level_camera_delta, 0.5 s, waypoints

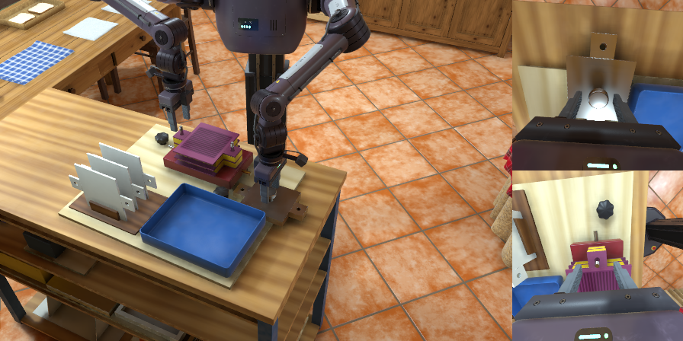R -244 896 1231, 0 100 0, 46 0 89, 58. L 25 990 1018, -1 100 0, -46 0 -89, 58. Base. Camera 1052, -1 67 75, 100 2 0

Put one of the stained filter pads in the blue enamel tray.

R500529500500500500500 L527430533 B500500500
